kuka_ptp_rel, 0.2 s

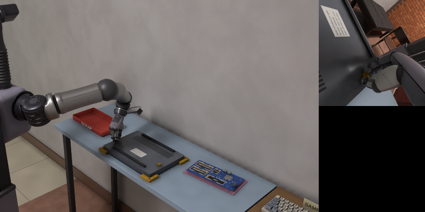R joints 108 40 41 78 126 93 15, 440 -263 42, 0 0 -100, -99 -12 0, 9, tips 13 27 104, 20 50 106, 6 49 105, -8 34 49. Torso joints 742. Base. Camera -871 -1253 991, 78 46 -43, 51 -86 3

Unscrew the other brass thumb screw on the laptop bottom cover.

PTP_REL {A1 3.04, A2 -1.03, A3 -1.76, A4 9.09, A5 -12.05, A6 -2.09, A7 -12.31}
GRIP(0.0)
SET_ring({ring_x 0.0, ring_y 1.0, ring_z -0.6})
